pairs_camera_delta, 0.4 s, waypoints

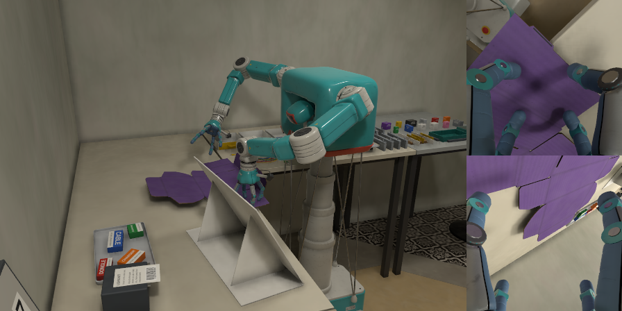R -126 -57 1933, -31 78 -54, -23 -61 -76, 126, tips 0 -73 123, 73 0 123, 0 73 123, -73 0 123. L 59 167 1570, 2 95 33, 31 30 -90, 65, tips 0 39 123, 40 0 123, 0 -39 123, -40 0 123. Base. Camera 1538, -1 -94 -34

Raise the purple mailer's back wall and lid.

R: position x=-19 y=+8 z=-4 rotation rx=+1.2 ry=-4.1 rz=+3.2 grip=-15 thumb thumb_x=+0 thumb_y=+12 thumb_z=+0 index index_x=-11 index_y=+0 index_z=+0 middle middle_x=+0 middle_y=-12 middle_z=+0 ring ring_x=+11 ring_y=+0 ring_z=+0 | L: position x=+0 y=+0 z=+2 rotation rx=-0.1 ry=-0.4 rz=+0.0 grip=+22 thumb thumb_x=+0 thumb_y=+14 thumb_z=+0 index index_x=+14 index_y=+0 index_z=+0 middle middle_x=+0 middle_y=-14 middle_z=+0 ring ring_x=-14 ring_y=+0 ring_z=+0 | base forward=+0 left=+0 turn_left=+0.0
